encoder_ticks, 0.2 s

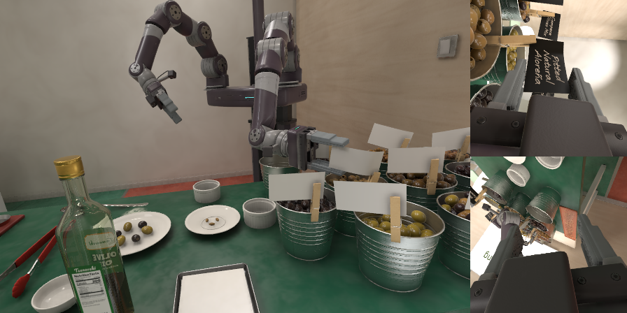R joints 3 31 25 94 61 56 -13, 456 -45 271, -3 73 -69, -61 -56 -57, 74. L joints 18 55 57 40 66 -74 56, 501 539 200, 18 98 -6, 16 3 99, 57. Torso joints 769. Camera 1052 690 376, -75 -60 -29, -61 79 -7
2079,2398,2330,3114,2742,2685,1898,74,2255,2678,2699,2501,2796,1207,2691,57,769

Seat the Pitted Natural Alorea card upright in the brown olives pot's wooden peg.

2079,2398,2330,3114,2742,2685,1897,74,2259,2641,2708,2521,2794,1211,2684,55,769
